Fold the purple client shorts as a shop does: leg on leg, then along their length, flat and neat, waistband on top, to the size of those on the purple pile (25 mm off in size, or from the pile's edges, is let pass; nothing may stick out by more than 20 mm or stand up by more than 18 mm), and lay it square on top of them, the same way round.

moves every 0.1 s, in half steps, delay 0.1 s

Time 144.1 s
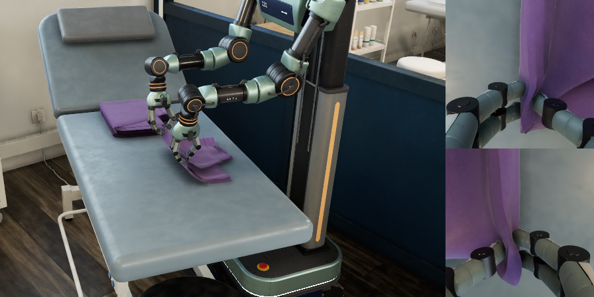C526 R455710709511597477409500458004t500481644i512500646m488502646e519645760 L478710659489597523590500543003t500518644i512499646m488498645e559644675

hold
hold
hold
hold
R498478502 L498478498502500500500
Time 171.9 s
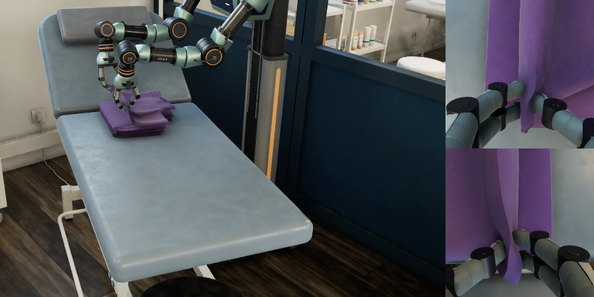C526 R392703797511597476409500458004t500481644i512500646m488502646e456649849 L416703747489596524591500542002t500518644i512499646m488498645e497649762

R492520498 L494520496
R494520498 L494518496
R494518498 L494518496
R496518498 L496520498
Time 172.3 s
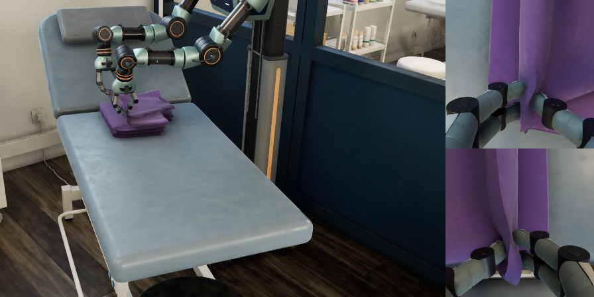C526 R390707796511597476409500458004t500481644i512500646m488502646e454648849 L414707746489596524590500543002t500518644i512499646m488498645e495648760

R496510500 L498512498
R500502500
hold
hold
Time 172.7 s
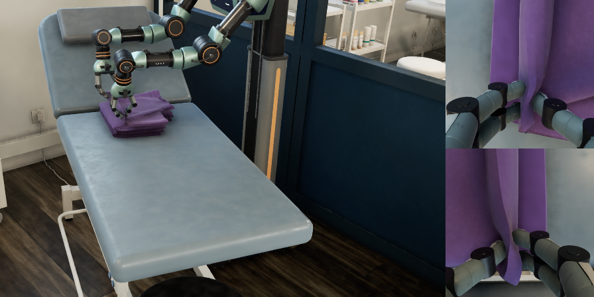C526 R389710796511597476409500458004t500481644i512500646m488502646e453647849 L413710745489596524590500543002t500518644i512499646m488498645e494647760

hold
R500502500500498500500t500528486 L500500498498502500500
R496504498 L496502498
R494506498502498500500 L494504498
R496506500 L496508498
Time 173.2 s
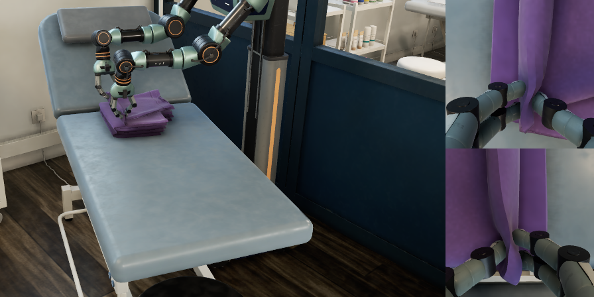C526 R389711795511597476409500458004t500481644i512500646m488502646e452647848 L412711745489597523591500542002t500518644i512499646m488498645e494646759

R496508500 L498508496
R496508500 L498508496
R496508500 L498508498
R498510500 L498510498
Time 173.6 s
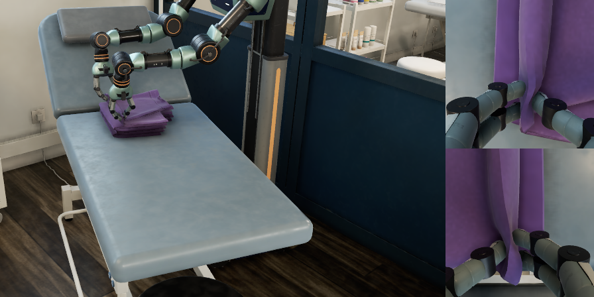C526 R388713795511597477410500457004t500481644i512500646m488502646e450645848 L411712745489597523591500542003t500518644i512498646m488498645e492645758

L500506498
hold
hold
R500504500498500502500i500477485m500478487 L504506498t500472485m500520488
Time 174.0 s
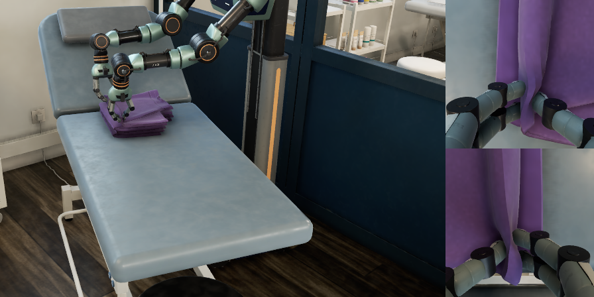C526 R388714795511597477410500457004t500481644i512500646m488502646e449644848 L411714745489597523591500542003t500518644i512498646m488498645e491644758

R498504500t500518492i500490492m500491493 L502508498t500482491i500510493m500508494
R498504500t500497500i500517500m500516500 Lt500503499i500484500m500483501
R498502500t500482502i500533501m500531501 L502506498t500519501i500469501m500469502
R498500500t500478502i500531501m500530501 Lt500524502i500471501m500470502
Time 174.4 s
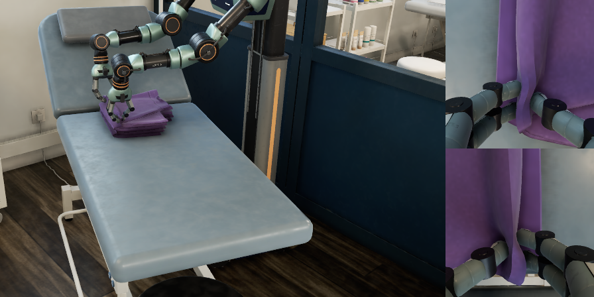C526 R387715795511597476410500457012t500480643i512508646m488510646e449644848 L411715744489597523591500542011t500518643i512491646m488490645e491644757

R500498500t500478502i500527500m500526500 L500498500500498500500t500524502i500473500m500475500
R500498500t500483500i500513499m500512499 L500498502t500518500i500487499m500488499
R500498500t500488500m500505500 L500498502500500500500t500513500i500494500
R498496498i500501500 L498498502t500508500m500499500
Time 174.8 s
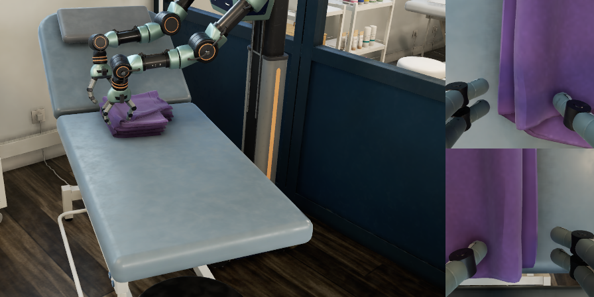C526 R386715794511597476410500457064t500457645i512538647m488538646e448644848 L410715743489597523590500543064t500543645i512462646m488462646e490643757

R498496498 L498496500t500504500
R498494498t500499500m500499500 L498494500t500501500i500501500
R498492498t500501500 L498492500t500498500
R500486500t500503501 L498486500t500496501
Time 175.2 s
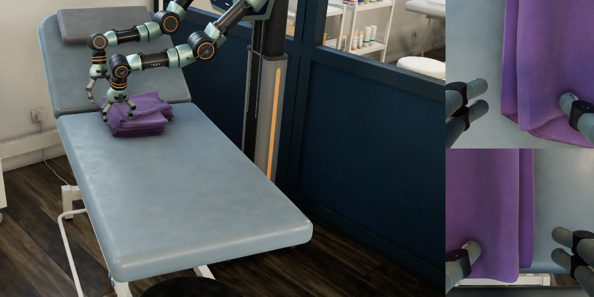C526 R385714794511597476410500457068t500453645i512539647m488538647e447643847 L409714743490597523591500542069t500547645i512462647m488462646e489642757

R500482500t500504501 L500482500t500495501
R502480500t500506500 L502478500t500495500
R502478500 L504478502t500496500
R504476502 L502476502t500497500
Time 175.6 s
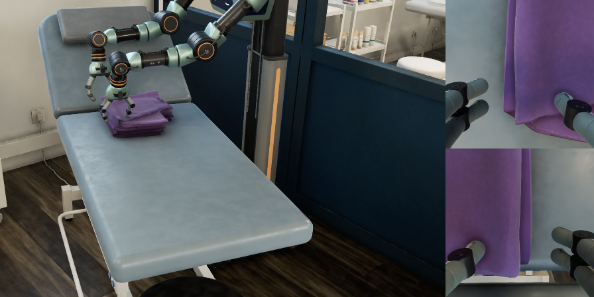C526 R385711794511597476410499457063t500458646i512539647m488538647e447643847 L409711743489597523591500542063t500542646i512462647m488462647e489643757

R506476502t500502500 L504476502t500498500
R506476502 L504476502
R506478502 L506478502
R504486502
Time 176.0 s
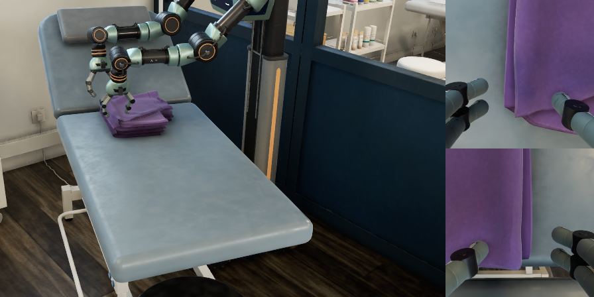C526 R385707794510597476410499457061t500461645i512538647m488538647e449644847 L409707743489597523591500542061t500540646i512462647m488462647e490643758

hold
hold
hold
R508494506504502500500 L508492504498500498500
R516490510508502498500 L516490506496500494500
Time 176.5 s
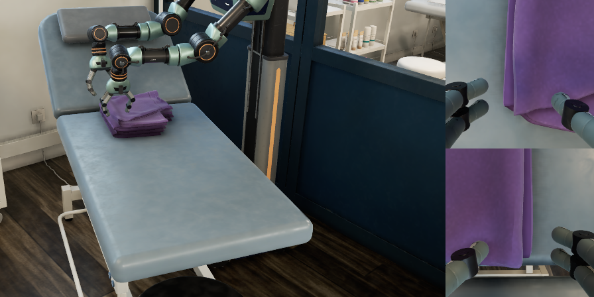C526 R386706794511597476410499457060t500461645i512539647m488538647e449644847 L409706744489597523591500542061t500540646i512462647m488462647e491644758

R522490511510500498500 L520490508494500492500
R520492510512498500500 L518492508492502492500
R518496510512498500500 L516494508492502492500
R516496508512500500500 L516496508492502490500
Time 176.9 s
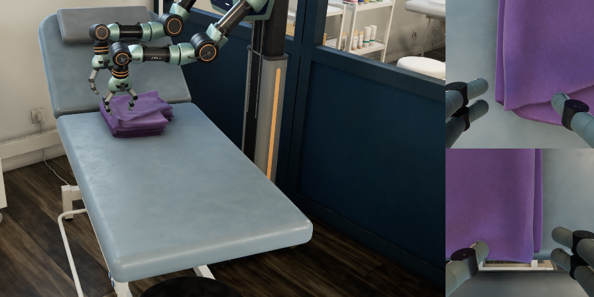C526 R389704796511598483410503457060t500461645i512538647m488538647e452645846 L412704745494598519591497542061t500540646i512462647m488462647e491645760

R518498508512500500500 L516498508492500490500
R518500508514498500500 L516500508490500490500
R518504508516498500500 L516504508490500490500
R516508506516500500500 L514506508490502490500
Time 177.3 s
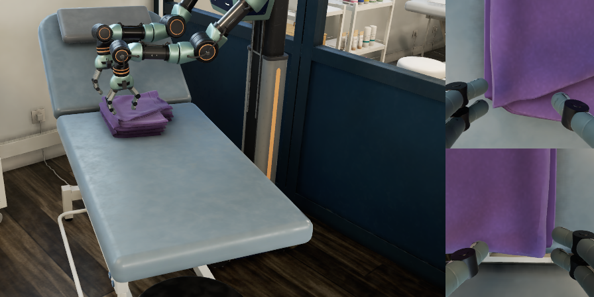C526 R392704798511599491410506457060t500461645i512538647m488538647e454646844 L415704746501599514591493542061t500540646i512462647m488462647e491645764

R514510504512500500500 L512510506492502490500
R510510504508500500500 L508510506494500492500
R506508502 L506510504
R504508502502500500500 L504508502
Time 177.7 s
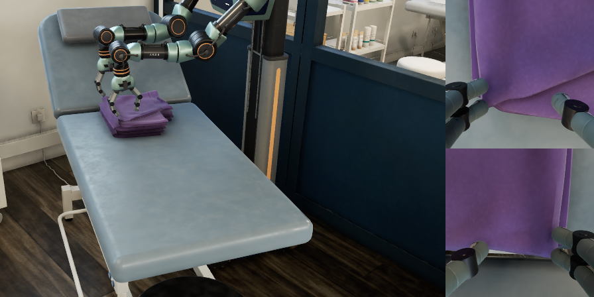C526 R394707799511599500410510458060t500461645i512538647m488538647e455645842 L418707747508599508590489542061t500540646i512462647m488462647e489644766

R502508502 L502508500
R502508500 L500508500
R500508500 L500508500
R500506500 L502508500
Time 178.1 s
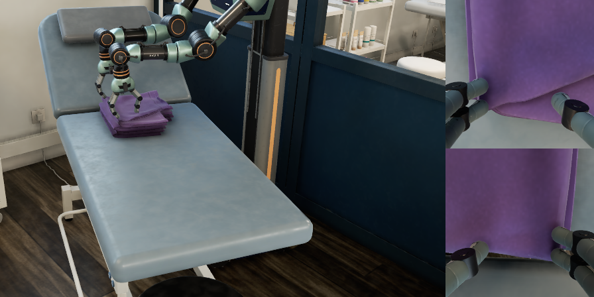C526 R395709799511599501410511458060t500461645i512539647m488538647e455645842 L418709747508599508590489542061t500540646i512462647m488462647e489644766

R500508500 L502506500
R500508500 L500506500
R500508500 L500506500
R498508500 L498508500
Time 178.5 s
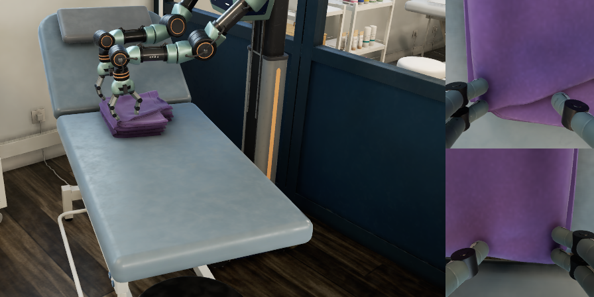C526 R394711799511599501410510458060t500461645i512538647m488538647e454644842 L417711747508599508590489542061t500540646i512462647m488462647e489643765

R498508500 L498508500
R498508500 L498508500
hold
hold
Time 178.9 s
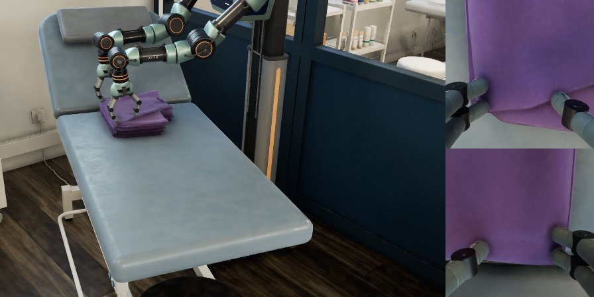C526 R393712798511599501410510458060t500461645i512538647m488538647e453644842 L417713747508599508590489542061t500540646i512462647m488462647e488642764

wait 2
R504504502 L502500500
L502504500
R504504502 L502504500
R502504502 L502504502i500499500
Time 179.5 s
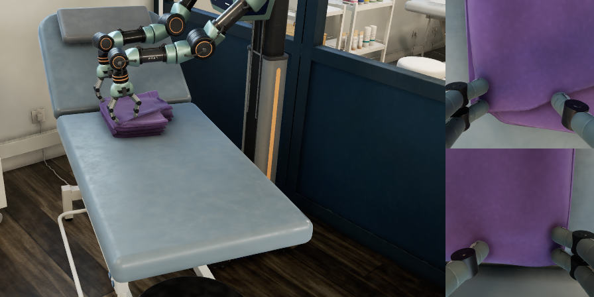C526 R393713798510599501410510458060t500461645i512538647m488538647e453643842 L417713747508599508590489542060t500540646i512462646m488462646e488642764

R502504502
R502504504i500499500 L502504502
R504504504i500499500m500499500
R504504502 L502504500
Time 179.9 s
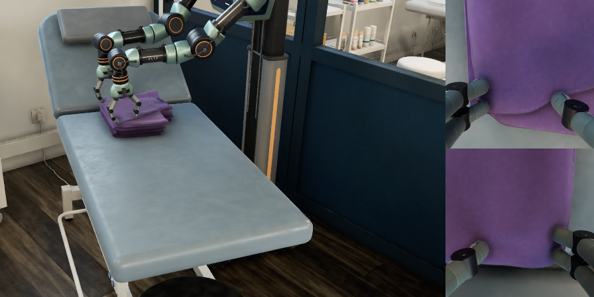C526 R393713798511599501410510458061t500461645i512539647m488539647e453643841 L416714747508599508590490542060t500540646i512463646m488462646e488642764

R504504502
R504504502 L504504500i500498501
R504506504
R504506504m500498500 L504504500i500497501
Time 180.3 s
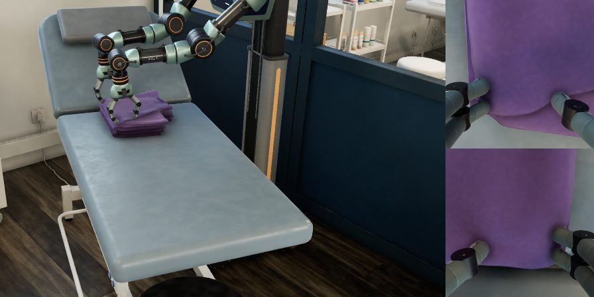C526 R393714798510599501410510458061t500461645i512539647m488538646e453643841 L416714747508599508590490542060t500540646i512463646m488463646e487642764

R504506504 L504506500m500499501
Ri500498500
R504508504m500499501
Li500496501
L504506500
hold
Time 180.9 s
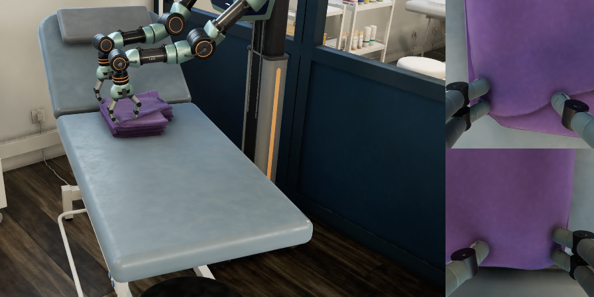C526 R393714798510600500410509458060t500461645i512538646m488538647e452643841 L416714747507599508590490542060t500540646i512463647m488463647e488642764

R506508504 Li500496500m500498500
Li500495500
hold
R506508504 L504506500
Lm500498501
hold
R506510504
hold
R506508504
L502508500i500496501
Rm500501500
Ri500499501 L504506500
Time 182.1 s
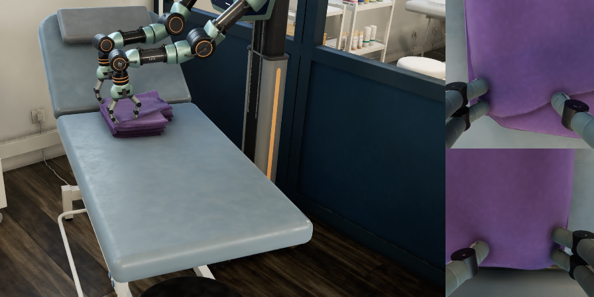C526 R393714798509600500410509458060t500461645i512538646m488538647e452643841 L416715747507599508590490542060t500540646i512462646m488462647e487642764

Li500495501
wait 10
Ri500498500
Rm500500501 Lm500498500
hold
hold
hold
R506500504504500496500 L504496500
R508490502504500494500 L504486500500500496500
R508484502 L502480502i500496501
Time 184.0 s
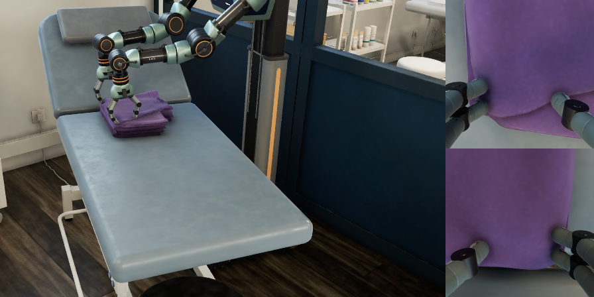C526 R393714798510600501410509458060t500461645i512538647m488538647e452643841 L416714747507599508590490542061t500540646i512461647m488461646e488642764

R508478500 L502476506
R510476496500500498500 L500472510502500500500t500497500i500502500m500502500
R510474492498500498500i500500501m500499499 L500474514t500493499i500507499m500505500
R510476488496500498500i500501500 L496476518504500502500t500499500i500500499m500501500
